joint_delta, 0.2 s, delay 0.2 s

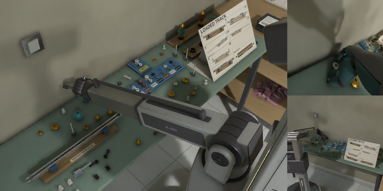R joints 15 72 256 -39 -57 89, 781 -285 -5, 13 1 -99, 11 -99 1, 14, tips 18 24 103, 18 71 104, 7 36 87, -8 32 78, -19 32 71. Torso joints 693. Base. Camera 94 598 1203, 26 -62 -74, -92 -39 0

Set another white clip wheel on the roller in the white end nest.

R500499500501500500492t500505501i500494500m499500500r500499499l500500501 B500500500
